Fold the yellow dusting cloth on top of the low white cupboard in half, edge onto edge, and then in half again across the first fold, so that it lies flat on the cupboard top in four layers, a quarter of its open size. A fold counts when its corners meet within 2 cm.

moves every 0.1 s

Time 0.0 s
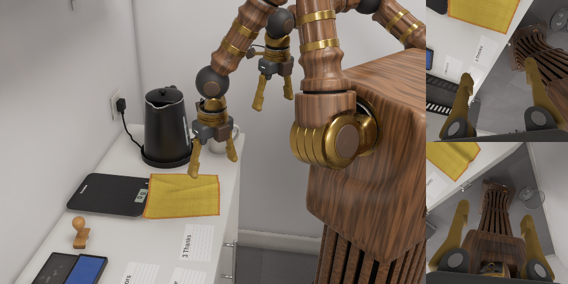C532 R538628507500600500581500558100e606564540 L498645456500600500582500558100e543528445

R502500499500500500496 L501500499500500500496
R499502496501498501500 L498501499500498500500
R495507492502495504488 L494504500500495499490
R488516486503489508500 L486509503499489498500
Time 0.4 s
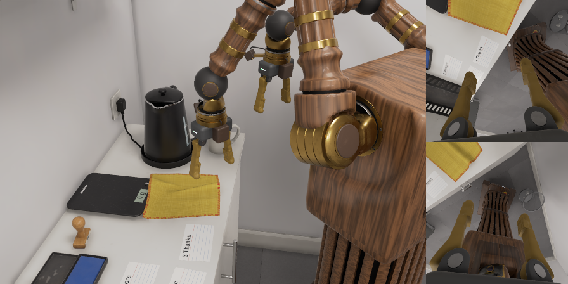C532 R537630506498600501579501561086e605564539 L497646456501600500579499561086e542528446

R481525479505484512486 L478514505498483497485
R473534471507477516500 L469520508498476496500
R467541465509472520483 L463525510498471495481
R464546460510469522500 L459528510498467494500
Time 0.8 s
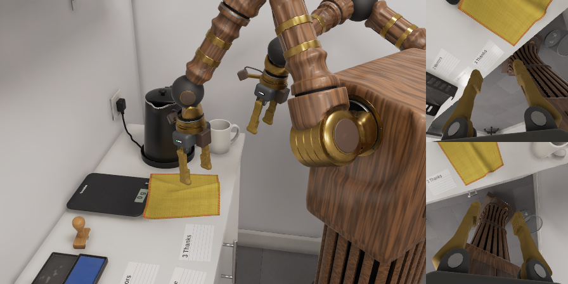C532 R527643497477597507558508581059e599568537 L485654460507600498558497581057e530535455

R463547458510468523483 L457529511497466494482
R463548457510467523500 L457529512497466494500
R463547457510467524487 L457529512497467494486e458557530
R465547459510469522500 L461530511497469495500
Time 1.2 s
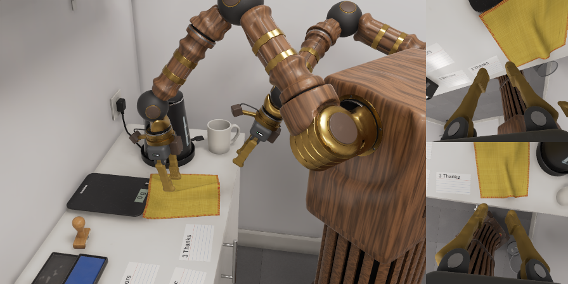C532 R513660482449586504520508598036e588576529 L470664465516599499520498598033e515550464

R467547463509472520496 L466531509498472496496
R471546470507478516500e483557493 L474534507499477497500
R475546478504484512500e491568501 L483538505499484498500
R480543487502491507500e497569503 L492539503500490499500e485536508
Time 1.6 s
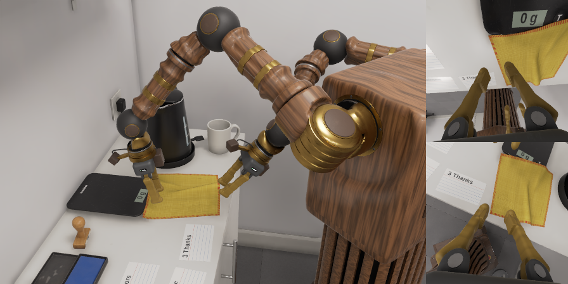C532 R503676472435576495493501600032e581594525 L461677467521598501494500600030e504565467

R485539494e501561502 L500537502e483541508
R489530498501499502500e503547500 L502530500
R493522499e503534499 L503523499
R496513500e503521500 L502513499
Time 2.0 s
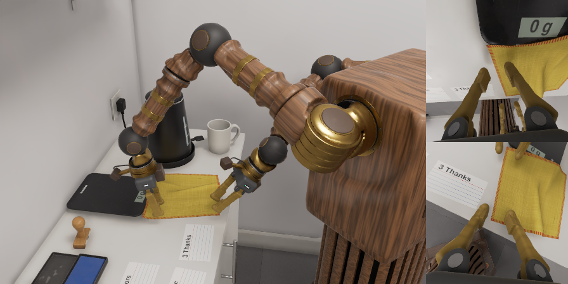C532 R498686471433574494491500600032e581612524 L461688468521598502491500600030e500574468

Re503510502
hold
L501499498500500500500
hold
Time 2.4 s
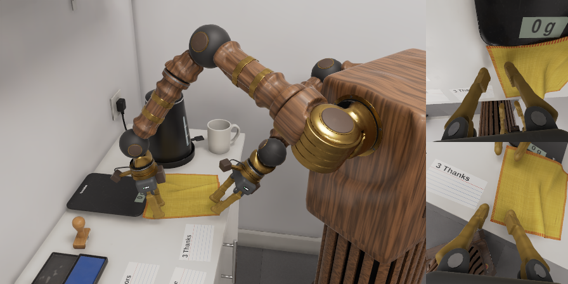C532 R498687472433574494491500600032e581614524 L461689468521598502491500600030e499575468

hold
hold
R502500499
R503500498 L502499498
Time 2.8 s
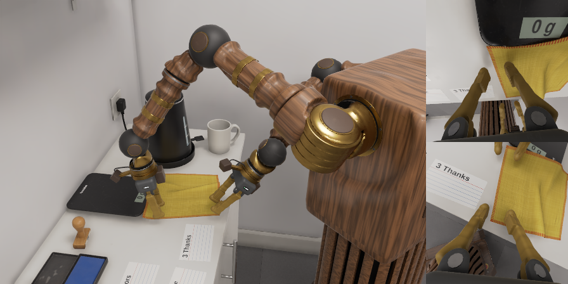C532 R498687472433574494491500600032e581614524 L461689468521598502491500600030e499575468

hold
L502498498
hold
hold
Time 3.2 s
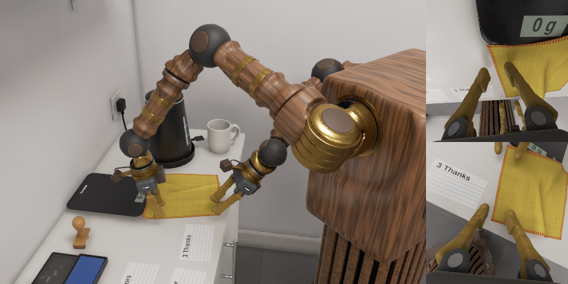C532 R498687471433574494491500600032e581614524 L461688468521598502491500600030e499574468

hold
hold
R502501499 L499501498
R502502499 L497502498
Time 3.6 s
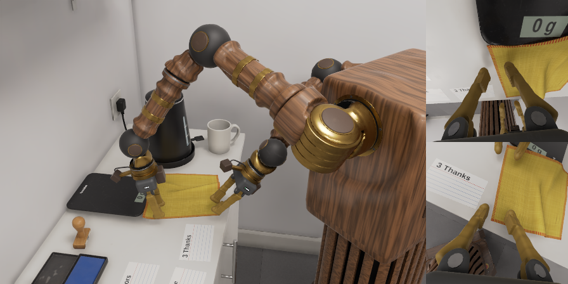C532 R499687471433574494491500600032e581614524 L461689468521598502491500600030e499574468

R502503499500500499500 L495503497
R502503499 L495503496
R502504498 L495503496
R502505498 L497504497
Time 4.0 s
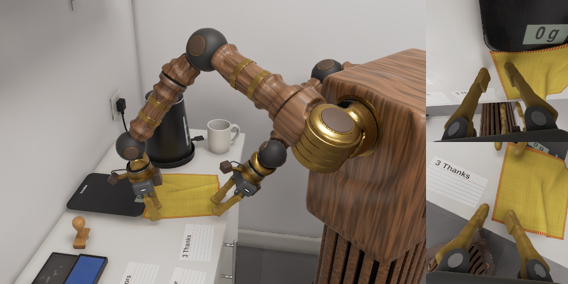C532 R499689471434575494491500600032e581615524 L459690467521598502491500600030e498576468

R502506499 L499505498
R502506499e504509503 L501505499
R502505499e505513503 L501505499
R502505499e506517503 L501504499
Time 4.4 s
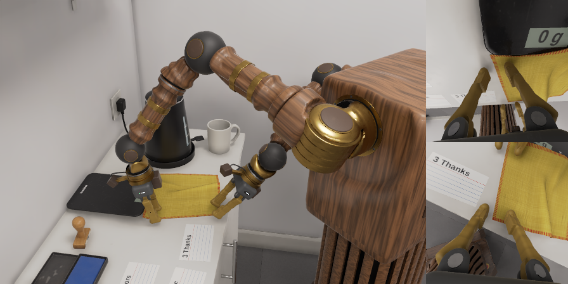C532 R499691471434575494491500600032e581617524 L459692467521598502491500600030e497578467

R501505500e505513503 L501505499
R501506499e504511502 L501505499
R501505499 L501505499
R501499499 L502499499
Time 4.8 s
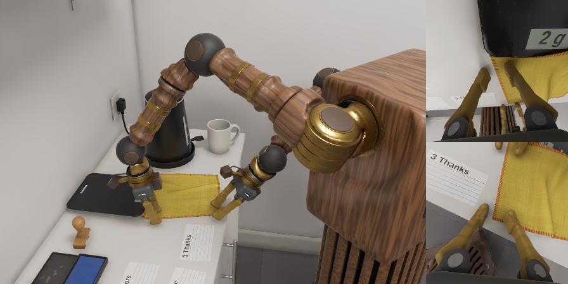C532 R499692471433574494491500600032e583621524 L459693467521598502491500600030e496579467

hold
hold
R502499499 L501499498
hold
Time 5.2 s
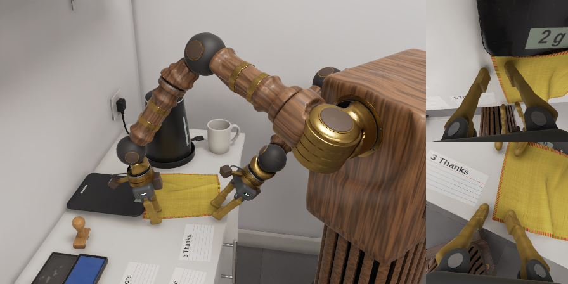C532 R499692471434575494491500600032e582621524 L459693467521598502491500600030e496579467

hold
hold
R502502498 L500501498
R502504498501500500493 L499503498500501500494
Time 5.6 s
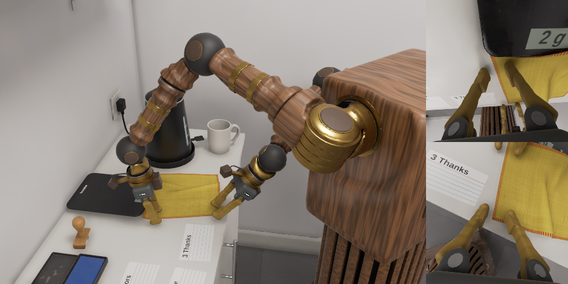C532 R499692471434574494491500600032e583620524 L459693467521598502491500600030e496579467

R502504500
R502503502500500500490 L500503500500500500490
R501503503 L501503501
R501503504500499500491 L501503503499500500482
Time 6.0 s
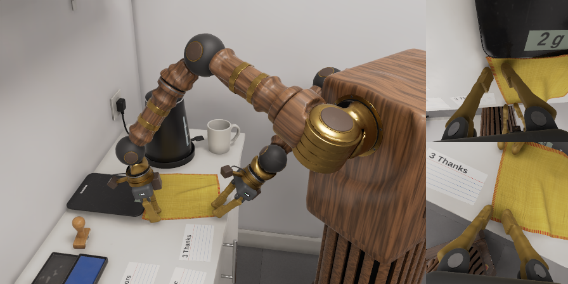C532 R499692472433574494491500600015e583621524 L459693468521598502492499600014e496579467

R501504507500500499491 L500504506
R501504509 L500504507
R501504508500500499495 L501503506
R500503506
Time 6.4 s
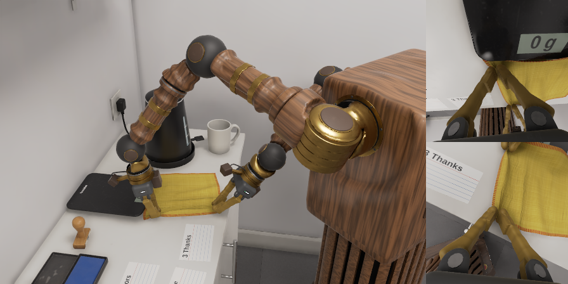C532 R499693475433574494491500600001e583620526 L458694470521598501492500600001e497581469

R501500501500500500500 L502500501
R501496498500501500500 L501496499501501500500
R500489495500503500500 L501489498501502500500
R500481491499504501500 L501481497501504500500
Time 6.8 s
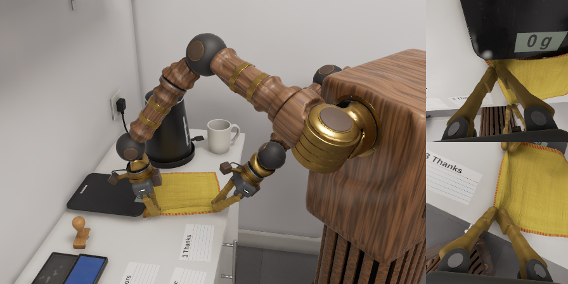C532 R498690474433574495493500600001e583619526 L458692470521598501493500600001e497579469

R499474486498506503500 L500474494502505500500
R499470484497507504500 L498469495503507500500
R497468490497507503500e499494500 L498468500504507500500
R498468499499506502500 L498468509505506500500
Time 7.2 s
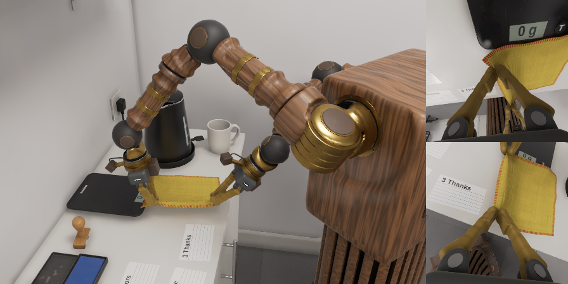C532 R497680470430572498501503600001e582616524 L457682470521598503501496600001e499572466

R499472517501504499500 L500471523504504500500e509498508
R501476530503502496500 L501475533504502500500e512505514
R501480539503500496500 L503479539504501500500
R502483539502500497500 L503483539504500500500
